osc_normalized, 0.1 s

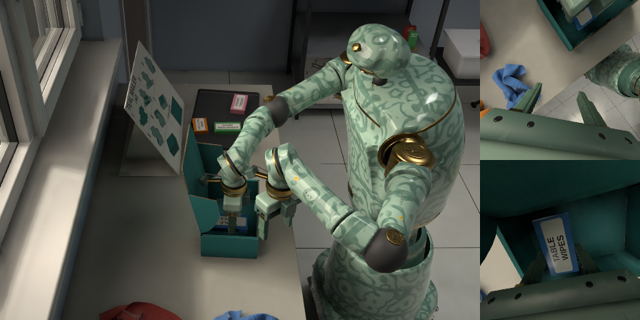R 542 140 787, -1 -1 -100, -16 -99 1, 55. L 456 298 919, 0 0 -100, -85 -53 0, 69. Base. Camera 688 1274 1941, -11 -77 -63, -99 11 4

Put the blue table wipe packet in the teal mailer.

[0.001, -0.001, -0.078, 0.000, 0.000, 0.000, 0.09, 0.000, 0.000, 0.000, 0.000, 0.000, 0.000, -0.25, 0.000, 0.000, 0.000]
